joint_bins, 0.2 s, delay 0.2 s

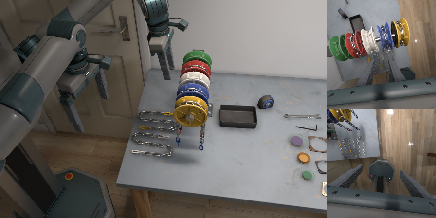R joints 120 10 -82 101 -58 96 -85, 438 55 1231, 0 0 -100, 0 -100 0, 128. L joints 131 57 -111 108 -73 92 -124, 560 358 1171, 14 2 -99, 14 -99 0, 44. Torso joints 704. Base. Camera 884 -384 1869, -29 60 -74, 92 38 -5

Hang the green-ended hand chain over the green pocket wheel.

128 128 128 128 128 128 128 255 121 151 122 148 98 117 135 87 128 128 128 128
